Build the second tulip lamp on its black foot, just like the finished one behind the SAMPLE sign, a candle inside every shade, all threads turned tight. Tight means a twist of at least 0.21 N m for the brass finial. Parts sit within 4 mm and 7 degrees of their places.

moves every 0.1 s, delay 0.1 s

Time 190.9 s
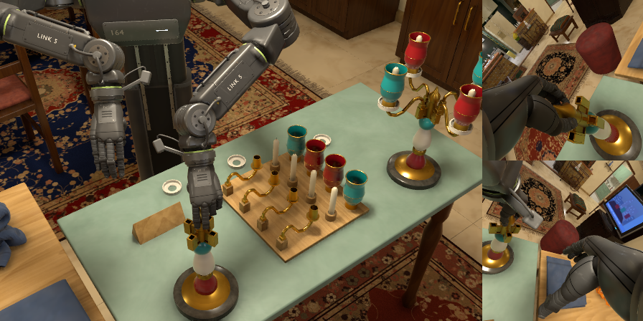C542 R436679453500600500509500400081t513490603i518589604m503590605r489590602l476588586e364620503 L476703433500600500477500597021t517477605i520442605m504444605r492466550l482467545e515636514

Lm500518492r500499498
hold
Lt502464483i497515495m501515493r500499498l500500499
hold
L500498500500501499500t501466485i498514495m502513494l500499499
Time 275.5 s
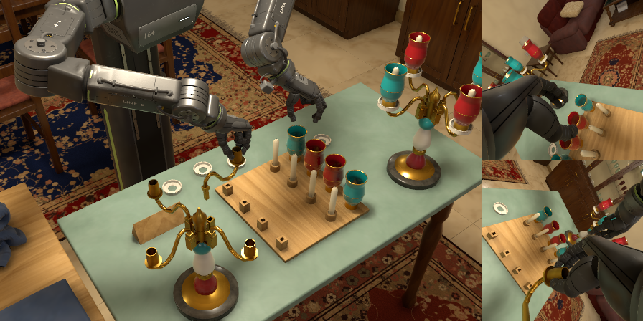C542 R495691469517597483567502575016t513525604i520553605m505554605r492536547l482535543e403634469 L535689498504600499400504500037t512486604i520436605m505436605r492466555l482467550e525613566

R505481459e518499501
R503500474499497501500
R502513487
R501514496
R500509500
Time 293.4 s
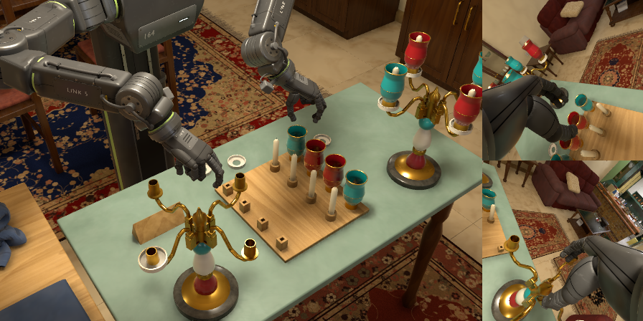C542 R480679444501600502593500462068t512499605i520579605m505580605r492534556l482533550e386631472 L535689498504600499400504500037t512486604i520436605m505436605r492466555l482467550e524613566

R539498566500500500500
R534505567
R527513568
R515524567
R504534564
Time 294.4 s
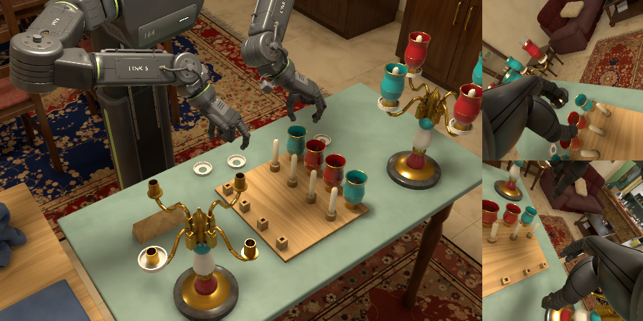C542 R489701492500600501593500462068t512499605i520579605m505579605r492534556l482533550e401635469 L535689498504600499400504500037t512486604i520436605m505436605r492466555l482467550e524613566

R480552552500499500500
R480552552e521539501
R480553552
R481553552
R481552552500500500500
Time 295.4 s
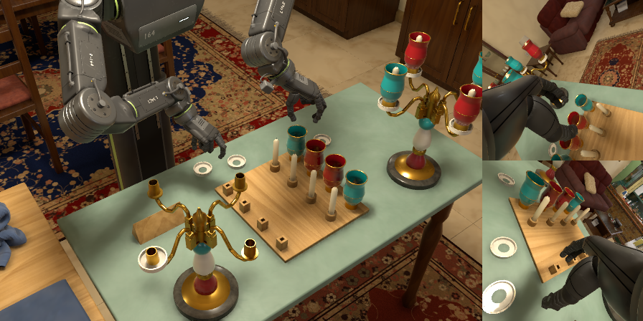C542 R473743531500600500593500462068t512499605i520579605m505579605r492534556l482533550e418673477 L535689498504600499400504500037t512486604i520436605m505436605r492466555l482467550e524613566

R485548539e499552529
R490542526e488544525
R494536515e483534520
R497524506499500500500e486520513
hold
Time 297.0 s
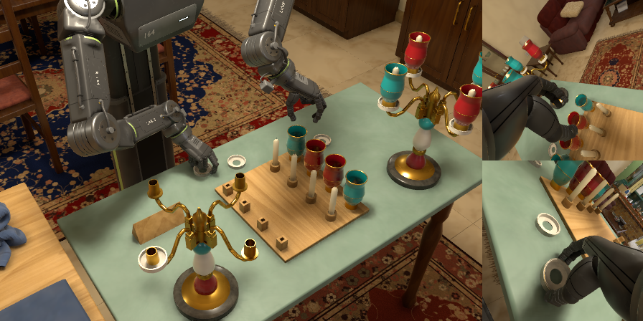C542 R469768541500600500593500463052t512507605i520571605m505572605r492534555l482533550e412694490 L535689498504600499400504500037t512486604i520436605m505436605r492466555l482467550e524613566

Rt500511499i500494500m500494499l501500498
Rt500512499i499494500r500500498l501500498
Rt500513499i499493500m500494500r500500498
R500498501m500494499r500500498l500500498
R499488501r500500498l500500498
R499476500
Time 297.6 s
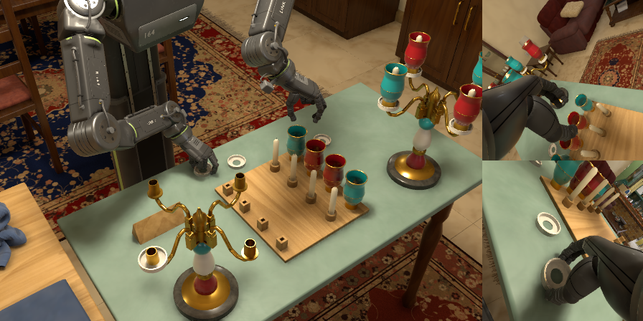C542 R469768541500600500593500463049t512508605i520570606m505570605r492533551l482533546e412693490 L535689498504600499400504500037t512486604i520436605m505436605r492466555l482467550e524613566

R499465496r500500498l500501498e499485487
R500459489500501500500e497480482
R500457474500503500500e490471476
R500456459500505500500r500501499l500501499e481463472
R500456447500506500500e474455471
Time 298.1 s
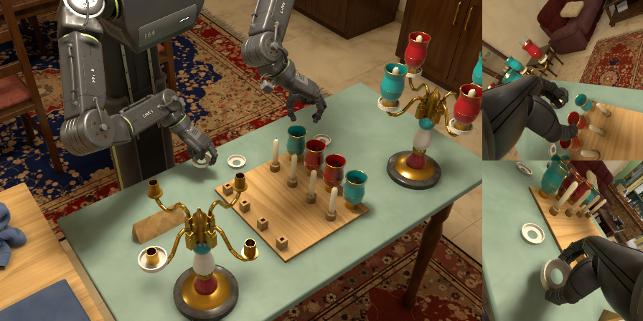C542 R469752534500600501592500460049t512508605i520569606m505570605r492534549l482534544e409685482 L535689498504600499400504500037t512486604i520436605m505436605r492466555l482467550e524613566

R500456442500507501500
R499456440499507501500t501513499r499501499
R499456440499507501500
R499456440499507500500
R500456439500507500500e465453490
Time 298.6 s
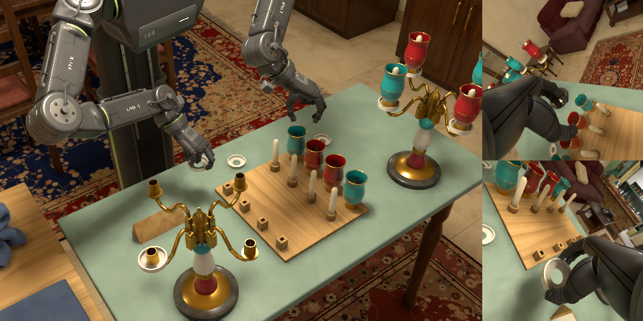C542 R469735511499600500588501452049t512508605i520569606m505570605r491535548l482534543e395666473 L535689498504600499400504500037t512486604i520436605m505436605r492466555l482467550e524613566

R500455439500507500500
R500455439500507500500
R501455440500507500500
R502455440500507500500
R505455440500508501500
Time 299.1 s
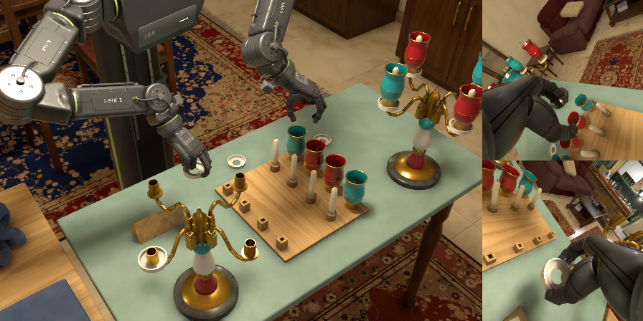C542 R469718486499600501583501444049t512508605i520569606m505570605r491535548l482535543e382651472 L535689498504600499400504500037t512486604i520436605m505436605r492466555l482467550e524613566

R508455441500508501500
R513454442500508500500e502477498
R518454443499507500500
R523454445499507500500
R527455446499507500500
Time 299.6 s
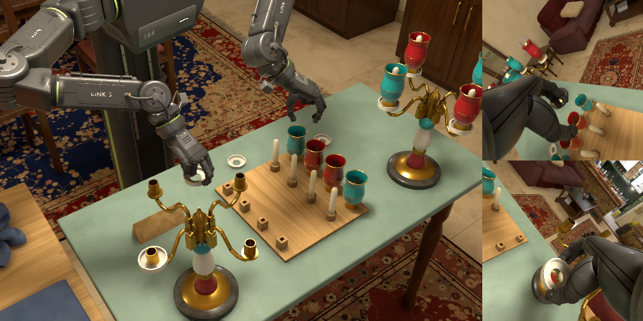C542 R474701462499600501577502436049t512508605i520569606m505570605r491535548l482535543e382642472 L535689498504600499400504500037t512486604i520436605m505436605r492466555l482467550e524613566

R529455447499507500500
R530455447499507500500
R530455448499507500500
R530455448499507500500e541481497
R530455448499507500500
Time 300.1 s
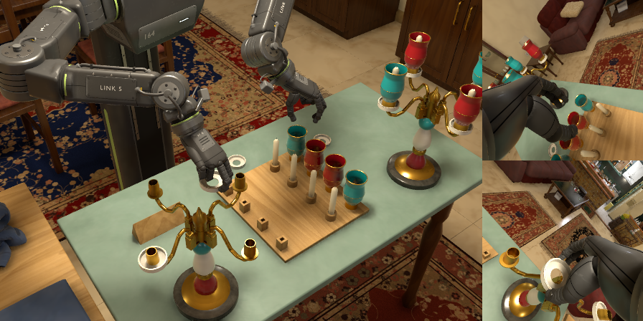C542 R486684441498600502570503429049t512508605i520569606m505570605r491535548l482535543e395636470 L535689498504600499400504500037t512486604i520436605m505436605r492466555l482467550e524613566

R530455448499507500500
R530456448499508500500
R530460448499508500500
R528477450499509500500
R526500455499510501500
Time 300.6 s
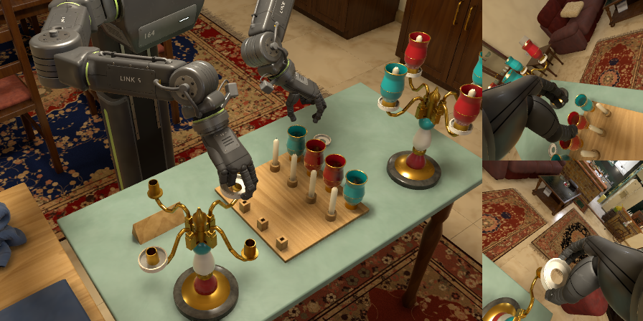C542 R498667419498600503563503422049t512508605i520569606m505570605r491535548l482535543e417630471 L535689498504600499400504500037t512486604i520436605m505436605r492466555l482467550e524612566

R518530470499510501500
R510551484498509501500
R502558495498507500500
R498555500e503524499
R497546502
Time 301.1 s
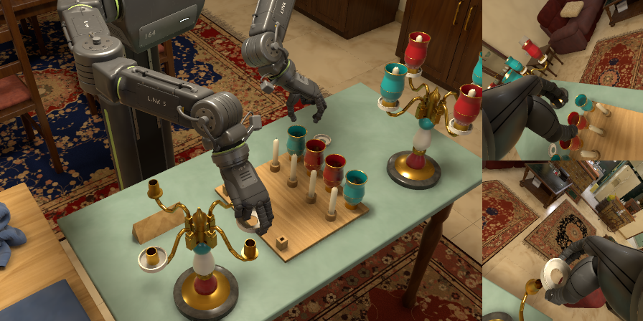C542 R502685411498600503554503416049t512508605i520569606m505570605r491535548l482535543e428638474 L535689498504600499400504500037t512486604i520436605m505436605r492466555l482467550e524612566

R498536503499501500500
R500523503
R500513503
hold
hold
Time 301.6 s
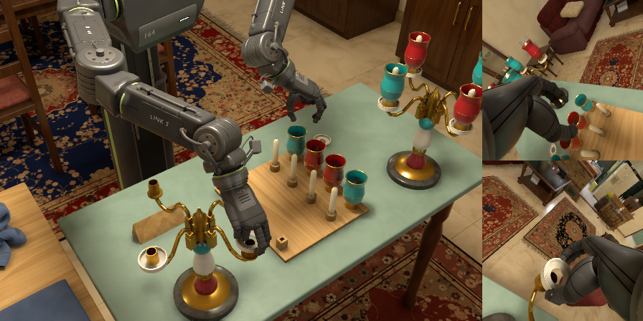C542 R502693411498600502553503415049t512508605i520569606m505570605r491535548l482535543e428642474 L535689498504600499400504500037t512486604i520436605m505436605r492466555l482467550e524612566

hold
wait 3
R499498504
hold
R499498503
hold
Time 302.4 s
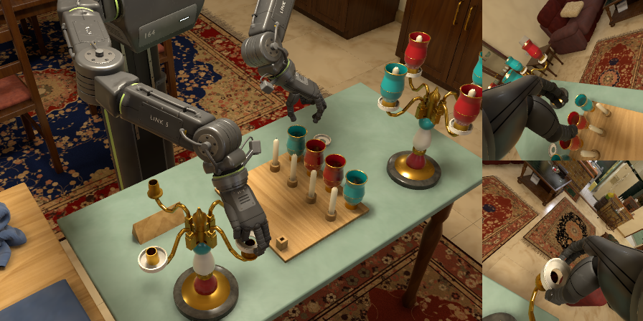C542 R502693411498600502553503415049t512508605i520569606m505570605r491535548l482535543e428642473 L535689498504600499400504500037t512486604i520436605m505436605r492466555l482467550e524612566

Rt502513499i499494499m500495500r500501499l500501500
hold
hold
R499500503501500500500
R499502503502500499500
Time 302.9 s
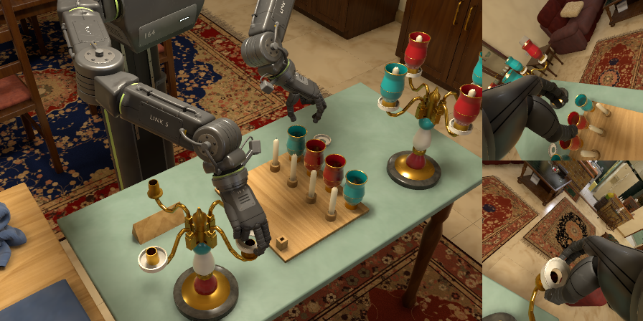C542 R502693411498600502553503415049t513508605i520570605m505570606r491536547l482535543e428642473 L535689498504600499400504500037t512486604i520436605m505436605r492466555l482467550e524612566

R499504503
R500506503
R500507503501500499500
R500507503
R499506503
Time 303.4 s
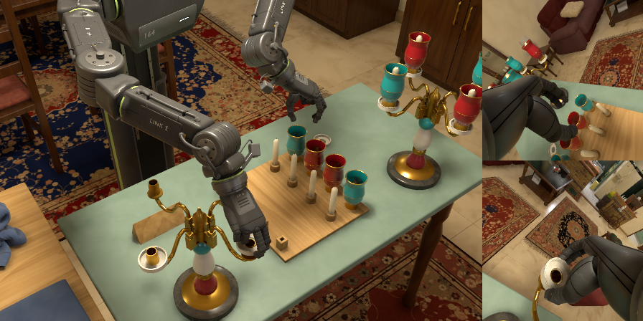C542 R502696412499600504553504416049t513508605i520570605m505570606r491536547l482535543e428644474 L535689498504600499400504500037t512486604i520436605m505436605r492466555l482467550e524612566

R499506503
R499506502
R499506502t500512499
R499506502
R499506503
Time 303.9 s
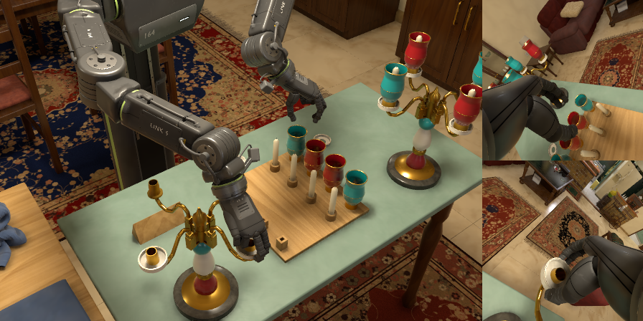C542 R502699412499600505553504416049t513508605i520570605m505570606r491536547l482535543e429645474 L535689498504600499400504500037t512486604i520436605m505436605r492466555l482467550e524612566

R499506503
R499506503
R499506502
R500506503
R500505503
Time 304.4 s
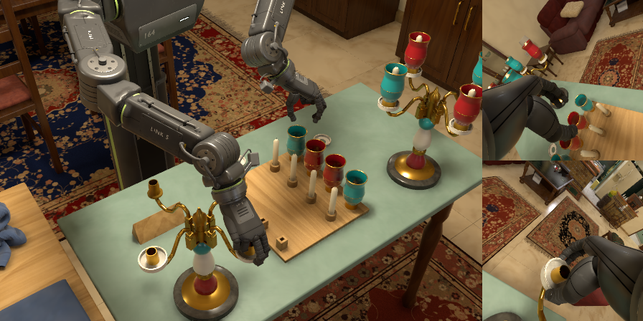C542 R502702412499600505553504416049t513508605i520570605m505570606r491536547l482535543e429647474 L535689498504600499400504500037t512486604i520436605m505436605r492466555l482467550e524612566

hold
R499501502
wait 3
Rt500506500i500497500m500497500
Rt500501500i500501500m500500501
Rt500499500m500501500
R499498502t500499500i500502500m500502500
R499489502t500498500i500502500m500502499
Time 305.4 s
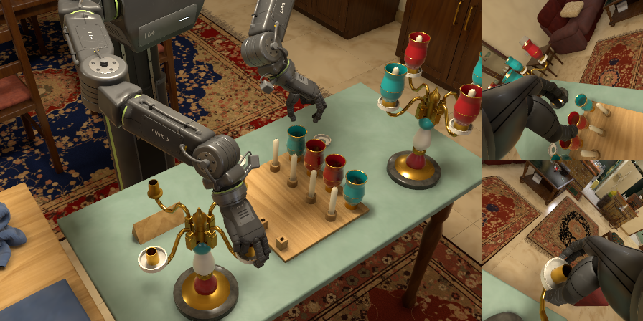C542 R502703412499600505553504416053t513506605i520571605m505572606r491536547l482535543e429647474 L535689498504600499400504500037t512486604i520436605m505436605r492466555l482467550e524612566

R499478502t500497500i500503500m500503500
R499467503t500492500i500508500m500507500r500500502l500498502
R499461505500498500500t500494500i500507500r500499503l500499502
R498453510499493500500r500499506l501498505e491476497
R495451518500488500500r500499505l500499503
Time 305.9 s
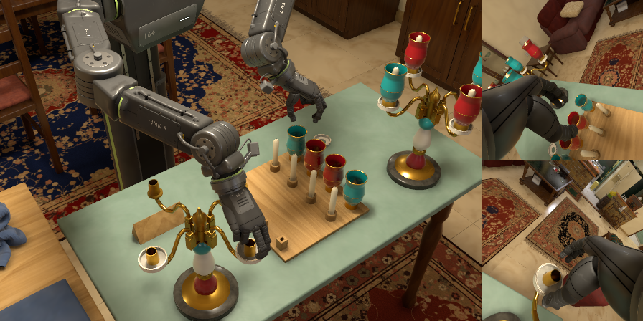C542 R502691412500600504555504417067t513500605i520579605m505579606r492535550l482534545e427642473 L535689498504600499400504500037t512486604i520436605m505436605r492466555l482467550e524612566

R489459535500485500500r500500503
R483474552500483500500r500500502l500500501
R479486565500483500500r500500502l501500501
R477492570500483500500
R477494572501483500500l500500501e454497498
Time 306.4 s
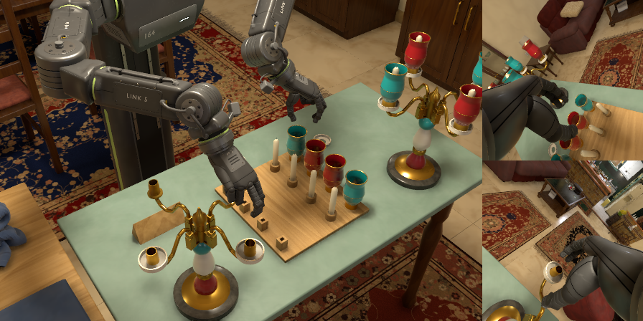C542 R496681430499600502571502430068t513499605i520580605m505579606r492534555l482533548e408636469 L535689498504600499400504500037t512486604i520436605m505436605r492466555l482467550e524612566

R478496573501483500500r500499501l500500501e459498500
R478496573501483500500l500500501e463498502
R478496573501483500500e467498503
R478497573501483500500l500500501e471498504
R479500573501482500500
